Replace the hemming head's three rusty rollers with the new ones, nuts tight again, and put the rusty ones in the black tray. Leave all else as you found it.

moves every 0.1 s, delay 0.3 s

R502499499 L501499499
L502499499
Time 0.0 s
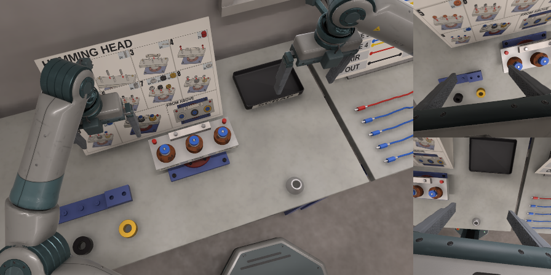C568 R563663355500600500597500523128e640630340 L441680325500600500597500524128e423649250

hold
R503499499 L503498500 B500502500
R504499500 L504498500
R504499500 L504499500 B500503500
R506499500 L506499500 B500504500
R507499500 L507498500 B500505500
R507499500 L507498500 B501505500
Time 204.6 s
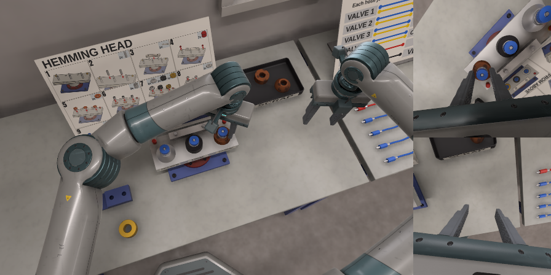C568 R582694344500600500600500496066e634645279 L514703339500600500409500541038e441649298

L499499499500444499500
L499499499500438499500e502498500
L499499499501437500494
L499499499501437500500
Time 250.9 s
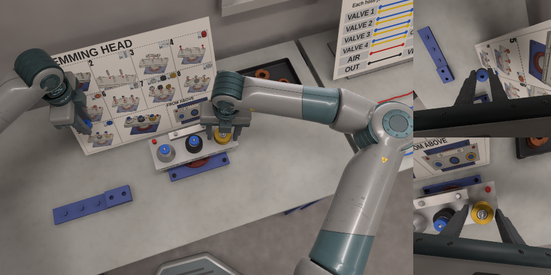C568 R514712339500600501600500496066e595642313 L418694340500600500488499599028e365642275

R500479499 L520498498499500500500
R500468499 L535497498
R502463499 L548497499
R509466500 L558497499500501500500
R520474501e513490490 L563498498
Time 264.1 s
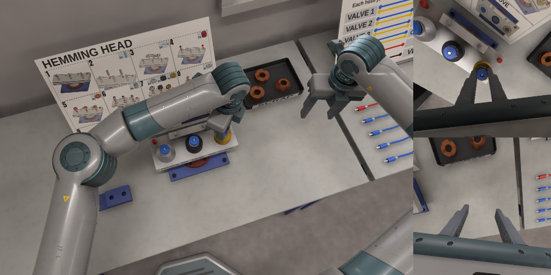C568 R581694349500600500600500496066e631645283 L514703339500600500562500579026e440644297

L499499498500566500500
L499499498499566500500
L499499498499566500500e505504500
L499499498500565500500
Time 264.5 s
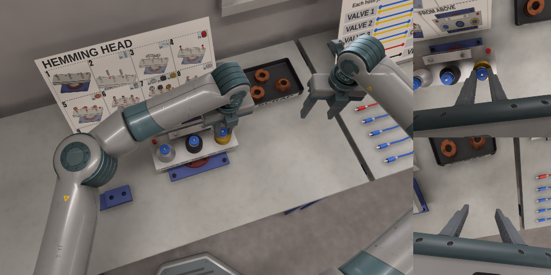C568 R581694349500600500600500496066e631645283 L514703339500600500598500520026e440646297

L499499498500565500500
L499499498500565500500e503503500
L499499498500565500500
L499499498500566500500
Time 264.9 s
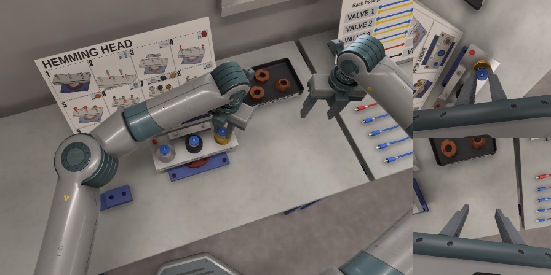C568 R581694349500600500600500496066e631645283 L514703339500600500582500443026e440647297

L499499498500566500500e504501500
L499499498500565500500
L499499498500565500500
L499499498500565500500
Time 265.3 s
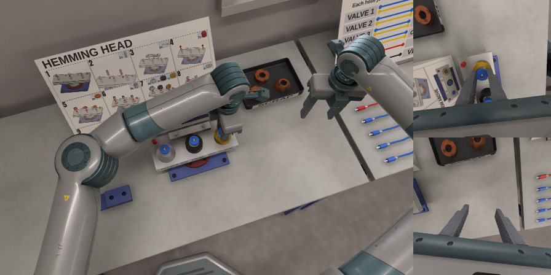C568 R581694349500600500600500496066e631645283 L514703339500600500515500401026e440648298

L499499498500566500500e503503500
L499499498500566500500
L499500498500565500500
L499500498500565500500e504501500
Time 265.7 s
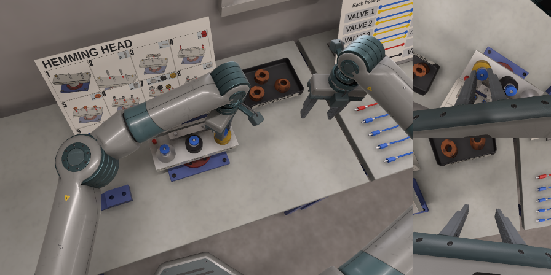C568 R581694349500600500600500496066e631645283 L514703339500600500431500427026e440649298

L499500498500565500500
L499500498500566500500
L499500498500565500500
L499500498500562500500e503502500
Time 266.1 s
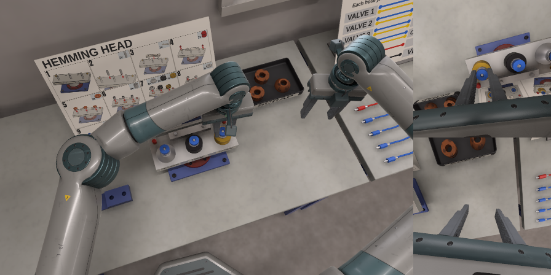C568 R581694349500600500600500496066e631645283 L514703339500600500401500490026e440649298

L499500498500543500500
hold
hold
L499499498500501500500
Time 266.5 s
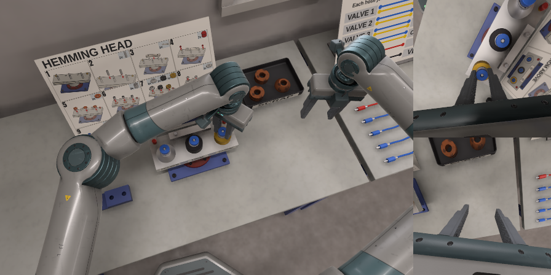C568 R581694349500600500600500496066e631645283 L514703339500600500423500564026e440649298

hold
hold
L499499498500492500514
L499499498500482500512
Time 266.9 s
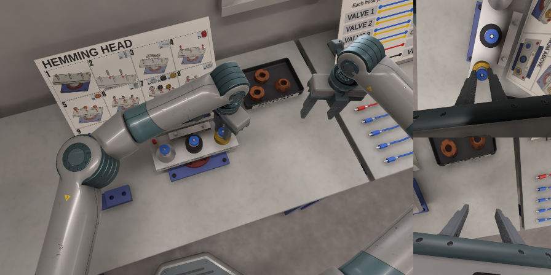C568 R581694349500600500600500496066e631645283 L514703339500600500437500577026e440649298

L499499498500465500500
L499499499500451500500
L499499499500442500500e505498500
L499499499500439500500
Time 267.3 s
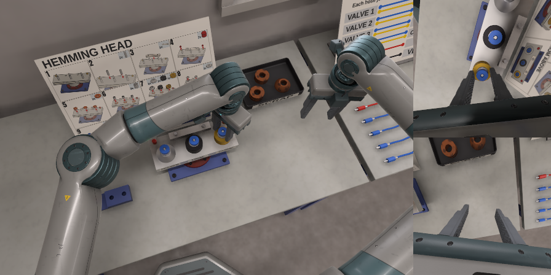C568 R581694349500600500600500496066e631645283 L514703339500600500427500568038e440649298

L499499498500438500500
L499499498500437500500
L499499498500437500500e502497499
L499499499500438500500
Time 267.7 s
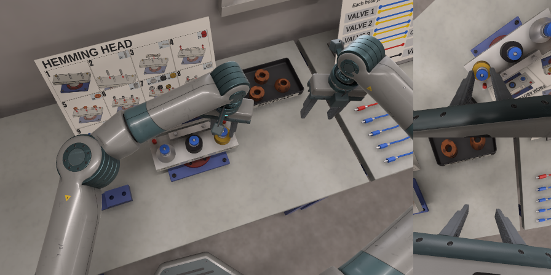C568 R581694349500600500600500496066e631645283 L514703339500600500400500505038e440649298

L499498499500438500500
L499498499500438500500
L499498498500438500500
L499499498500438501500e504498499
